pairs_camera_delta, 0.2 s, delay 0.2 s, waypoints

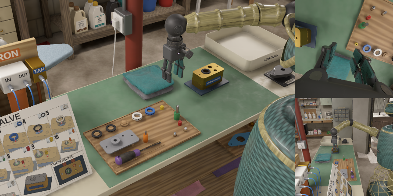R 107 -99 1610, -2 80 60, -80 36 -49, 51. Base. Camera 1043, 3 -80 -60

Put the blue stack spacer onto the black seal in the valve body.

position x=-71 y=+65 z=-39 rotation rx=-0.2 ry=-0.8 rz=+0.3 | base forward=+0 left=+0 turn_left=+0.0
